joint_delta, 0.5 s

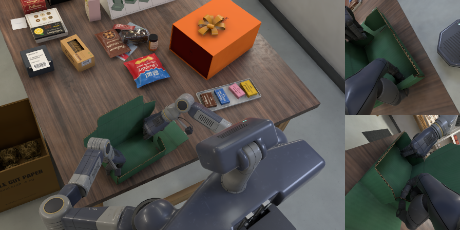R joints 43 39 -65 82 68 -69 -75, 513 -99 37, 28 6 -96, 2 100 7, 0, tips 17 36 105, 20 49 107, 7 45 62, -10 43 56, -22 41 51. L joints 37 73 -104 83 85 -59 -44, 465 122 18, 4 32 -95, -3 95 32, 4, tips 15 -34 124, 19 -53 122, 8 -55 123, -10 -43 56, -22 -42 51. Torso joints 690. Base. Camera -179 476 1496, 41 -41 -82, -60 -80 10

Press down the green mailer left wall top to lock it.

R509512516581486459592519t499483502i496521501m500499506r500499504l500499504 L498499495498494499507496t505465482i501515493m497514492r500500500l500500499
